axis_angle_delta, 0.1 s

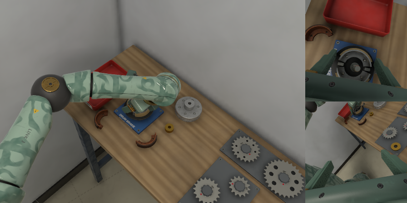R 392 -57 1081, 16 77 -62, 87 -41 -29, 110. L 599 427 876, -8 55 -83, 99 15 1, 86. Camera 279 -40 1673, 37 44 -82, 79 -61 3

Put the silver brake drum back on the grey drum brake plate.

right position: 0.0 0.0 0.0
left position: 0.1 -0.1 2.1; rotation: -0.45 0.00 -0.89 2.5
